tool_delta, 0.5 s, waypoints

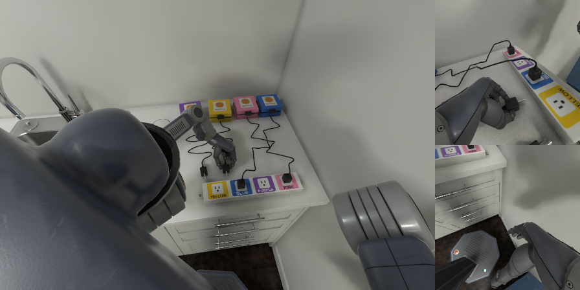R 266 618 -101, -53 84 -9, 60 45 67, 96, tips 15 -12 123, 21 106 124, 4 106 125, -13 107 122, -28 104 102. L 32 659 423, 3 89 -45, -100 0 -7, 10, tips 15 -30 123, 15 -65 125, 7 -44 66, -10 -40 59, -22 -41 53. Base. Head 48 51. Camera 677, 0 78 63, 100 0 0

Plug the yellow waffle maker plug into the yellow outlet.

R500500500 L524502471499473500490t501483495i503517494m500499498r500499498l500499498 B500500500 E500500
